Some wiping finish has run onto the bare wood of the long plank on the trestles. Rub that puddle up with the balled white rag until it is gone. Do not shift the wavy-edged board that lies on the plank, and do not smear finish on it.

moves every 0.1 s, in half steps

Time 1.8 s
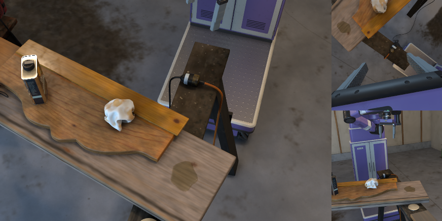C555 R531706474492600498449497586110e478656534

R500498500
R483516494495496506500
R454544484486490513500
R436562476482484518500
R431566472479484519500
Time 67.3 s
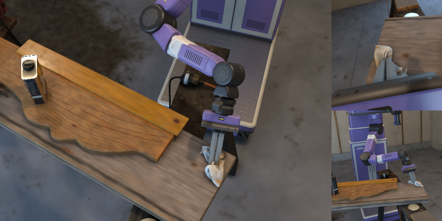C555 R541787401484567427402500521003e499753516

R505482503503500499528
R502482501
hold
hold
R501494503
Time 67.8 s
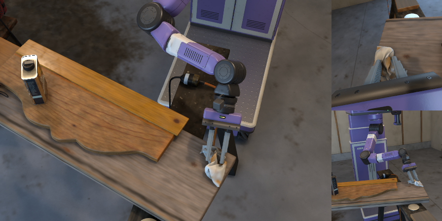C555 R541785401485568428402500521031e497749514

R502476510
R503454517500500500535
R505436525
R506424532500500500540
R509422540500500500540
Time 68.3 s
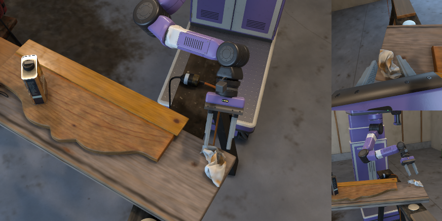C555 R543770407485567428402500521065e494745514

R509424545500500500540e481470497
R510428547500500500537e482468495
R509432545
R506458528
hold
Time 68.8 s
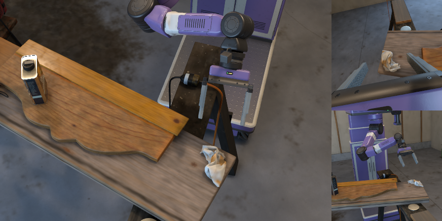C555 R545755417485567428402500521109e490738513

R502498501
hold
hold
hold
hold
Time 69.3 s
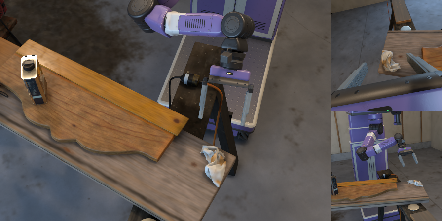C555 R545755417485567428402500521109e490738513

R502498501
hold
hold
hold
hold
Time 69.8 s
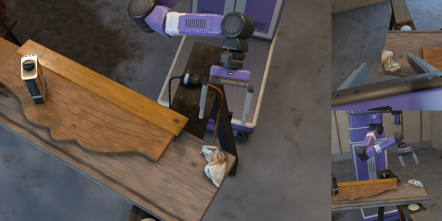C555 R545755417485567428402500521109e491738513

hold
hold
hold
hold
hold
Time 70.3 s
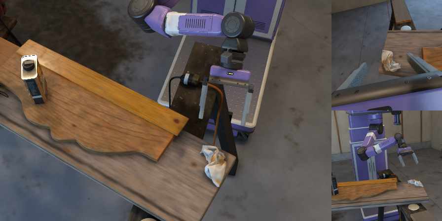C555 R545755417485567428402500521109e491738513

hold
hold
hold
hold
hold
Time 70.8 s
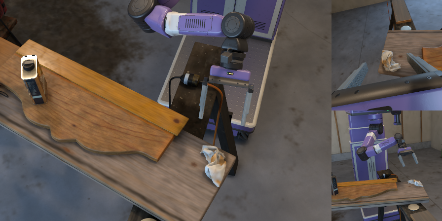C555 R545755417485567428402500521109e491738513

done
